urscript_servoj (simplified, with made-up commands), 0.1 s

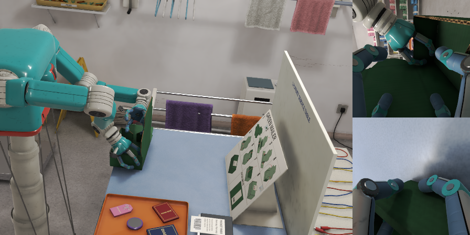R joints 89 23 -119 102 38 -70 1, 481 -120 32, 65 -14 -75, -37 80 -47, 29, tips 0 -21 123, 21 0 123, 0 21 123, -21 0 123. L joints 34 14 -14 62 102 -86 -43, 469 57 104, -18 -97 -17, -67 24 -70, 78, tips 0 46 123, 46 0 123, 0 -45 123, -46 0 123. Torso joints 559. Base. Camera 481 -1591 1087, 9 87 -49, 99 -5 9
right: servoj([1.5555, 0.4094, -2.0746, 1.7831, 0.6692, -1.2132, 0.0111])
right: rq_move(196)
right: set_thumb([0.000, -0.021, 0.123])
right: set_index([0.021, 0.000, 0.123])
right: set_middle([0.000, 0.021, 0.123])
right: set_ring([-0.021, 0.000, 0.123])
left: servoj([0.5917, 0.2387, -0.2412, 1.0786, 1.7755, -1.4975, -0.7589])
left: rq_move(97)
left: set_thumb([0.000, 0.046, 0.123])
left: set_index([0.046, 0.000, 0.123])
left: set_middle([0.000, -0.045, 0.123])
left: set_ring([-0.046, 0.000, 0.123])
set_torso([0.559])
set_base([0.000, 0.000, 0.0000])

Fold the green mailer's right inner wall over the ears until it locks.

right: servoj([1.5398, 0.3813, -2.0930, 1.7731, 0.6182, -1.2717, 0.0558])
right: set_middle([0.000, 0.022, 0.123])
left: servoj([0.5925, 0.2311, -0.2402, 1.0306, 1.7798, -1.5077, -0.7725])
left: rq_move(87)
left: set_thumb([0.000, 0.050, 0.123])
left: set_index([0.046, 0.000, 0.124])
left: set_middle([0.000, -0.046, 0.124])
left: set_ring([-0.058, 0.000, 0.121])
set_torso([0.558])
set_base([0.000, 0.000, 0.0002])
